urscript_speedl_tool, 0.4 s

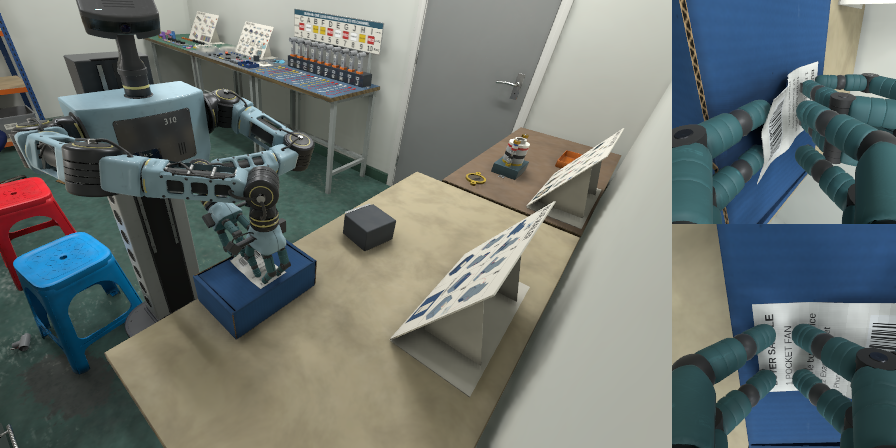R -118 560 583, 1 100 -1, -74 1 68, 10, tips 19 -13 131, 19 13 131, -19 14 131, -19 -14 131. L -175 548 638, 60 58 -54, 43 -81 -39, 16, tips 18 16 131, 19 -16 131, -19 -19 131, -19 16 131. Base. Camera 1460, 4 58 81, 100 -7 0

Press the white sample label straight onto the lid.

speedl(in_tool([0.000, 0.000, 0.000, 0.00, 0.00, 0.00]), a=5) # right
rq_move(221) # right
set_thumb([0.000, -0.003, 0.000]) # right
set_index([0.000, 0.003, 0.000]) # right
set_middle([0.000, 0.000, 0.000]) # right
set_ring([0.000, 0.000, 0.000]) # right
speedl(in_tool([0.001, -0.005, -0.005, 0.00, 0.00, 0.00]), a=5) # left
rq_move(220) # left
set_thumb([0.000, 0.000, 0.000]) # left
set_index([0.000, 0.000, 0.000]) # left
set_middle([0.000, 0.006, 0.000]) # left
set_ring([0.000, 0.000, 0.000]) # left
set_base([0.000, 0.000, 0.000])
